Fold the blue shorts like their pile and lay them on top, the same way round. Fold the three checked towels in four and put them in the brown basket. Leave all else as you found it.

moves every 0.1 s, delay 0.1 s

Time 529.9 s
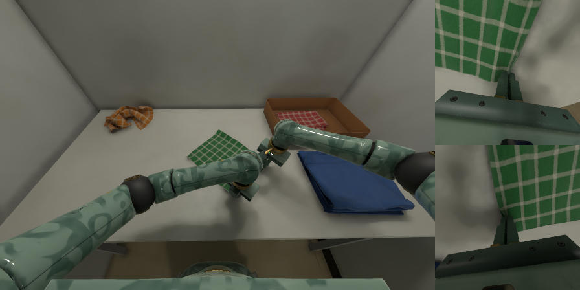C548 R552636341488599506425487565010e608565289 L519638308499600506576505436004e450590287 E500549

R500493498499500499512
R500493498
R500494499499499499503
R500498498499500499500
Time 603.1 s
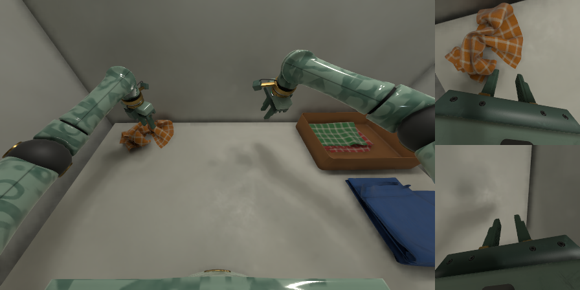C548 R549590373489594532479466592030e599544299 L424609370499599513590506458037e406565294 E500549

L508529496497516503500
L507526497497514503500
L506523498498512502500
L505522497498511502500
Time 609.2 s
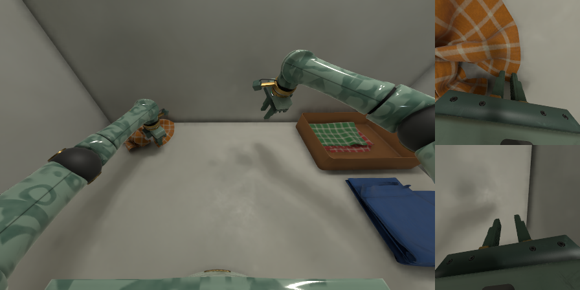C548 R549590373489594532479466592030e599544299 L425636371490599510575514435013e418572295 E500549

L500485500497500497500
L499486501497500497511
L497487502497500496500
L496487503497500496500
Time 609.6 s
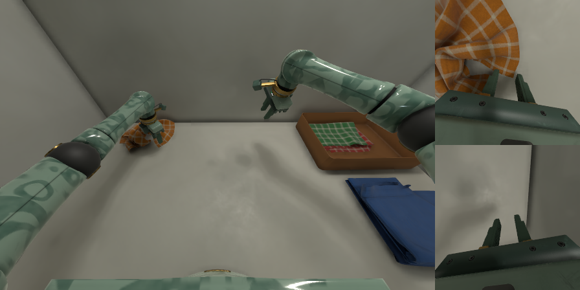C548 R549590373489594532479466592030e599544299 L425630372495600505575508435036e418569297 E500549

hold
L499497500499500499500
hold
L500499500
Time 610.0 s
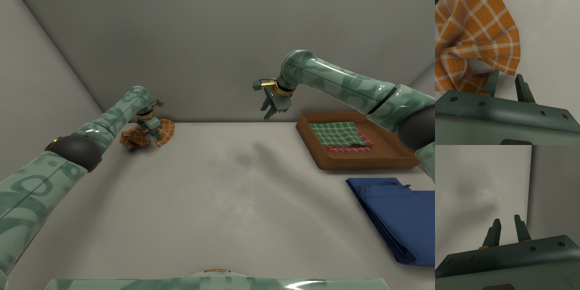C548 R549590373489594532479466592030e599544299 L424628372498600503576503435036e420566299 E500549

hold
hold
L502503496500501500500
L503508493500502500500
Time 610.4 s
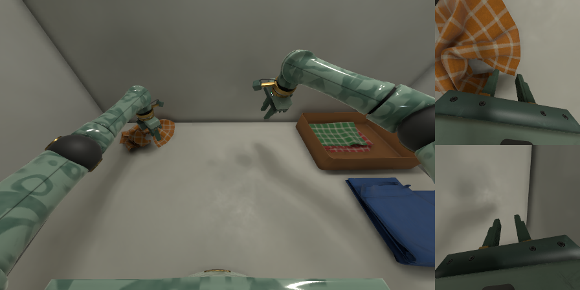C548 R549590373489594532479466592030e599544299 L424628372498600503575503435036e420566299 E500549

L502511492500502500500
L502510494500502500500
L502511496
L501511498
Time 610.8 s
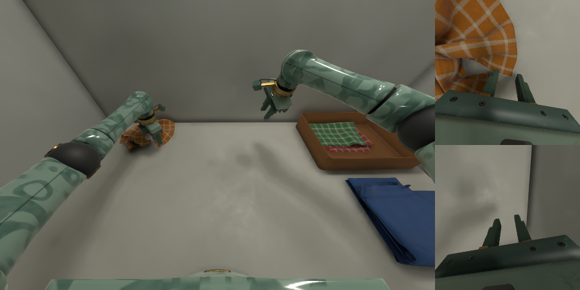C548 R549590373489594532479466592030e599544299 L425632370498600503573503432036e418569297 E500549

L500511499
L500511500
L500507500
hold
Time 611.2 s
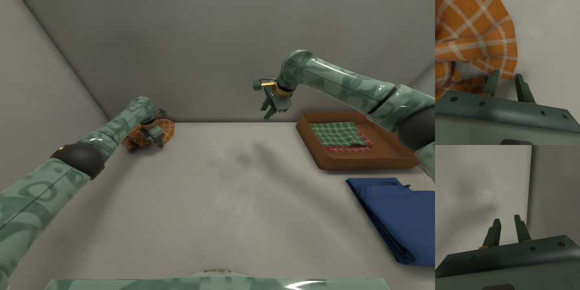C548 R549590373489594532479466592030e599544299 L425637370498600503573503432036e420571297 E500549

hold
L500500499
L500501499499501499500
L500503499
L501503500
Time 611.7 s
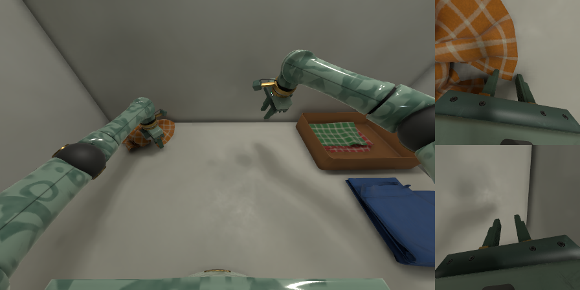C548 R549590373489594532479466592030e599544299 L425638369499600502573502432036e421570297 E500549

L500503500
L500503499
L500503499
hold
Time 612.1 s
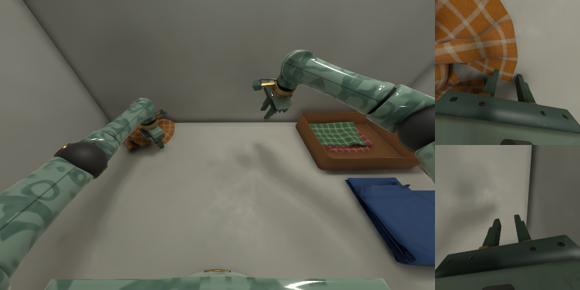C548 R548590373489594532479466592030e599544299 L425639370499600502573502431036e422570298 E500549

L500503499499500500496
L499503500
L499503501500500500495
L498503501
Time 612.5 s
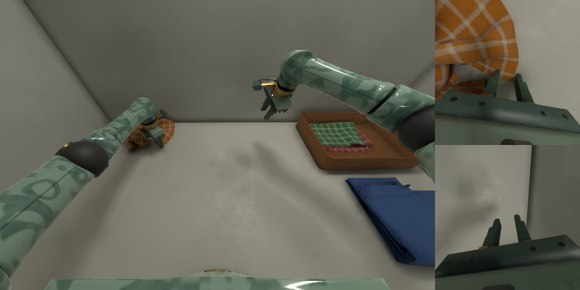C548 R548590373489594532479466592030e599544299 L425638370498600502573503432028e423570298 E500549

L498502500500500500497
L498503500
L498503500500500500496
L498503500
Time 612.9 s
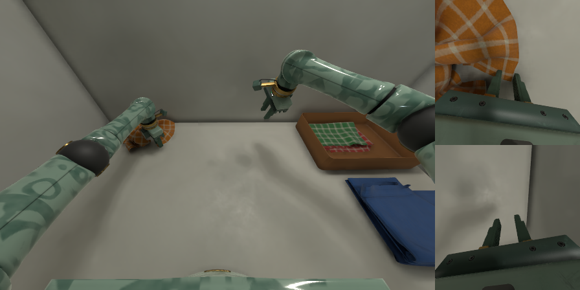C548 R548590373489594532479466592030e599544299 L424638371498600502573503432021e423569299 E500549

L498503501500500500495
L498503501
L498503501501500501495
L497503501
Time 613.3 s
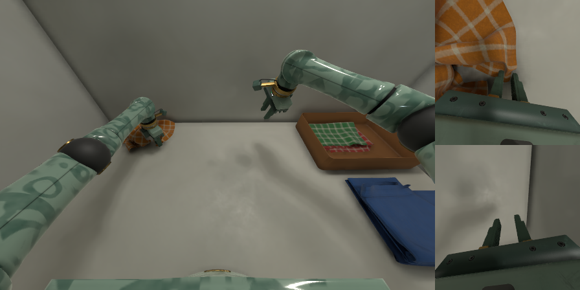C548 R548590373489594532479466592030e599544299 L424638371497600503573504432012e424568299 E500549

L497502500501500501497
L497503500
L497503501500500500497
hold
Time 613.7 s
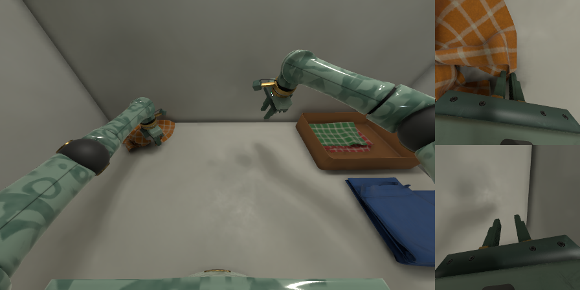C548 R548590373489594532479466592030e599544299 L423638372496600504573506432003e423569299 E500549

L498503501
L497503501
hold
L499502500
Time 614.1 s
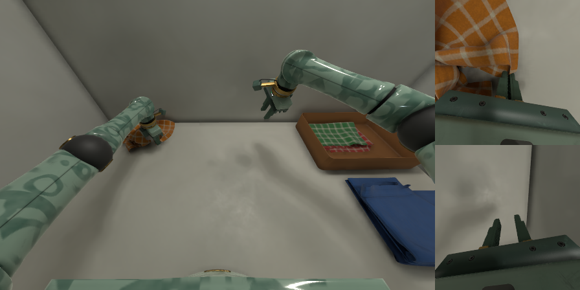C548 R548590373489594532479466592030e599544299 L422638373496600504573505431003e426567300 E500549

L499503500
hold
hold
L499502499
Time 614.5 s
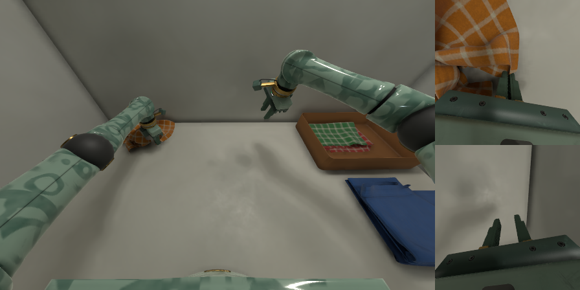C548 R548590373489594532479466592030e599544299 L422638373496600504573505431003e427566301 E500549

hold
L499503499
hold
hold
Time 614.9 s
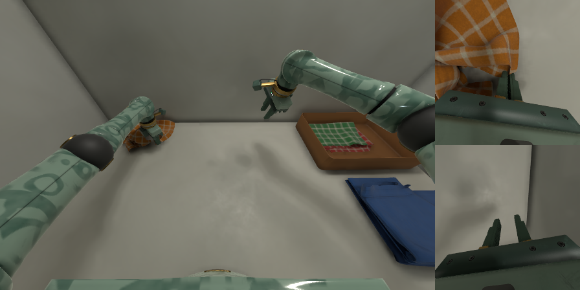C548 R548590373489594532479466592030e599544299 L422638373496600504573505431003e426566301 E500549

hold
R500499499 L500492498
R500498499 L500481498501499500500
R499497498 L501473497502500499500
R499496496500500501500 L501471496
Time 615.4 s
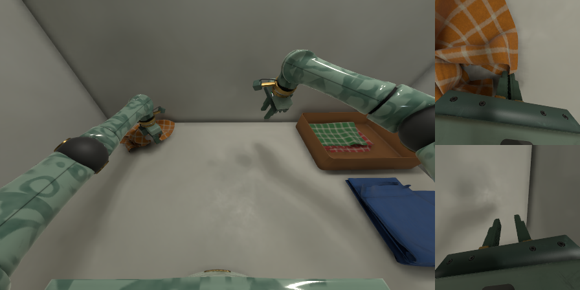C548 R549590373489594532479466592030e599544299 L422635372496600504573506432003e422568298 E500549

R500496495499501504500 L502471495502501498500
R500496495498502506500 L504470495502502498500
R499496493498502506500 L504469494502503497500
R498495491498502506503 L504467494503503497500
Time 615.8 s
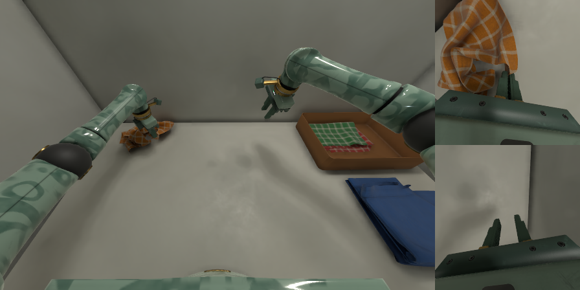C548 R548588371485594531482467593030e601544298 L423623371498600508572507431003e413569295 E500549

R498494490498502507500 L504466492503503497500
R498493490498502507500 L505465491502504497500
R499493489498502507500 L506463491502504496500
R499493488498503508500 L507461491503504496500
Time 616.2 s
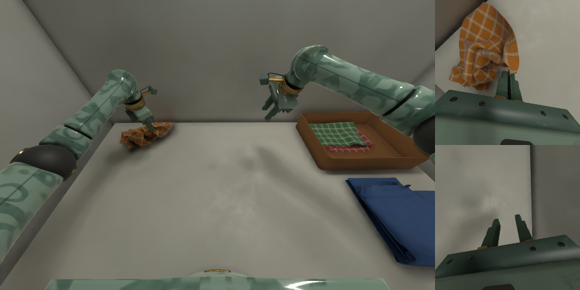C548 R547586368477593529488468594033e605544296 L425608368503599512569507428003e406567293 E500549

R498492488498503508500 L508460490503504497500
R498491489498502508500 L509459490503505497500
R499491489497502509500 L511458490503506497500
R499490489497503509500 L512457489504507497500
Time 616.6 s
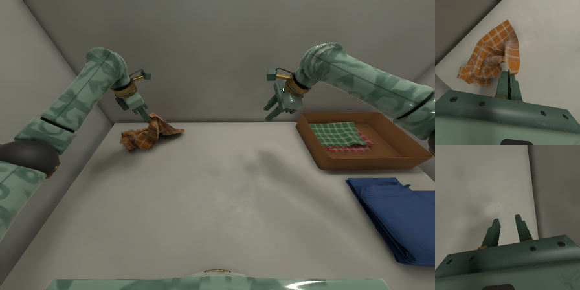C548 R547583363468591527495470595033e609544293 L429591364508598517565507424003e401562291 E500549

R499489490498503509500 L515456489504507497500
R499489489498502509500 L517455489504507497500
R499489489497503509500 L519454489503507497500
R499489490497503509500 L519455489503507497500
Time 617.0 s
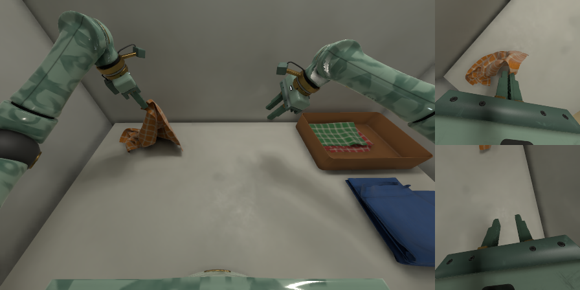C548 R547578359457587526503473596033e614545289 L435573360514597522557510418003e397553292 E500549

R499488489497503509500 L520455489504507497500
R499488488497502509500 L521456488504508497500
R498489488497502509500 L522455489504508497500e506477505
R498489488498503509500 L521457490504508497500e509478506
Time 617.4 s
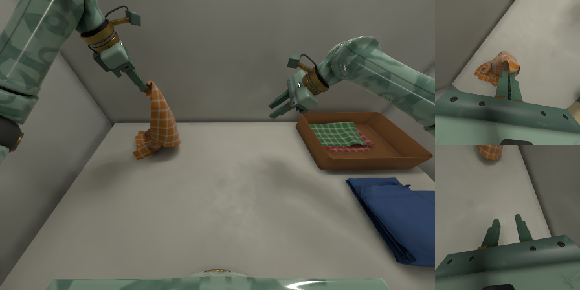C548 R546573354447581524510478597033e618545285 L444553356521595525548513413003e397542293 E500549

R498489488498503510500 L522459490504508497500
R498489488497503509500 L523460490504508498500
R497489488497502509500 L524461490504508498500
R497489488498502509500 L523462492505508498500
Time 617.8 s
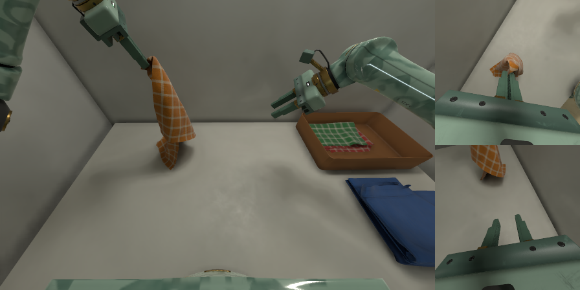C548 R545569349437574523517484597033e622546280 L453536352527592528538517409003e401532296 E500549

R497490488498502508500 L523464492504508498500
R498490489498503508500 L522466492504507498500
R498491489498502508500 L521468493504507498500
R498491489498502507500 L521469494504507498500
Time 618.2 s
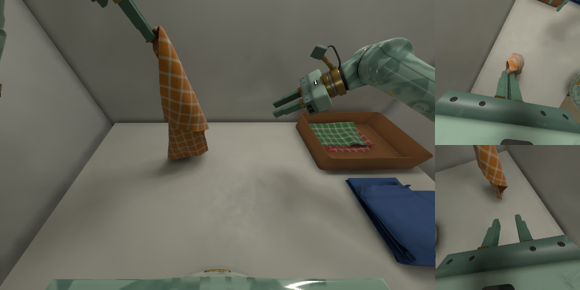C548 R544565344429567524522489597033e625546276 L463520349533590530528521407003e407521297 E500549

R498491490498502506500 L520470495503506499500
R498492491498502506500 L519472495503506499500
R499493491499501505500 L518474495503506499500
R498492491499501505500 L517474495503506499500
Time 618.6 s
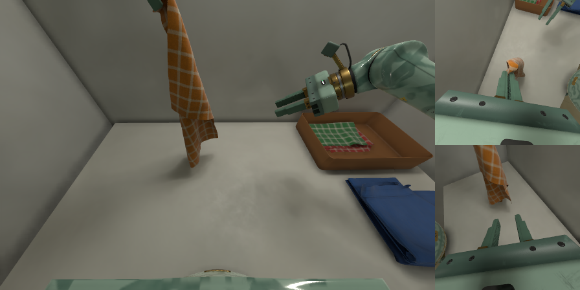C548 R543561340424561524526494596033e628546272 L472508347537588531520525405003e415513298 E500549

R499492491499501504500 L517476496503505499500
R499493492498501504500 L517476496503505498500
R499494492498501504500 L517477496503505498500
R498494492499501504500 L516479497503505499500
